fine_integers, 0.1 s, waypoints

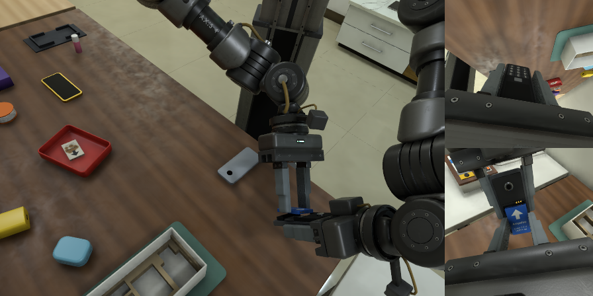R 537 65 138, 79 28 -55, 50 -81 30, 33. L 569 87 128, -31 -49 -82, 58 -78 24, 49. Base. Camera 827 -41 588, -64 -7 -77, -22 97 10
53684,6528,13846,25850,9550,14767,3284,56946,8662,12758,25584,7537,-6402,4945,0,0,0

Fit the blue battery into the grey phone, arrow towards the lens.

53972,6680,13809,25860,9529,14769,0,56948,8606,12783,25595,7515,-6436,3972,-21,-1,-1
